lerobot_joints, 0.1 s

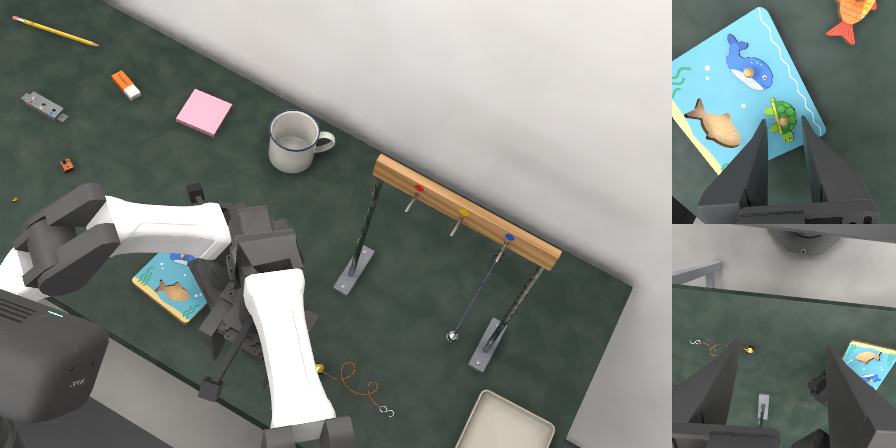R joints 42 13 79 88 91 41, 260 -87 1022, 0 -2 -100, 0 100 -2, 75. L joints 39 46 76 59 99 -81, 445 81 829, 8 13 -99, 87 -50 0, 30. Camera -175 -299 2251, 49 15 -86, 49 -86 13
{"right_j1.pos": 41.7, "right_j2.pos": 13.2, "right_j3.pos": 79.3, "right_j4.pos": 88.3, "right_j5.pos": 91.1, "right_j6.pos": 41.5, "right_grip.pos": 100, "left_j1.pos": 38.5, "left_j2.pos": 45.9, "left_j3.pos": 76.1, "left_j4.pos": 59.2, "left_j5.pos": 98.7, "left_j6.pos": -81.4, "left_grip.pos": 40}

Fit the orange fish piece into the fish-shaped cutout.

{"right_j1.pos": 41.7, "right_j2.pos": 13.2, "right_j3.pos": 79.3, "right_j4.pos": 88.3, "right_j5.pos": 91.1, "right_j6.pos": 41.5, "right_grip.pos": 100, "left_j1.pos": 37.5, "left_j2.pos": 46.7, "left_j3.pos": 71.5, "left_j4.pos": 62.2, "left_j5.pos": 98.3, "left_j6.pos": -71.3, "left_grip.pos": 40}
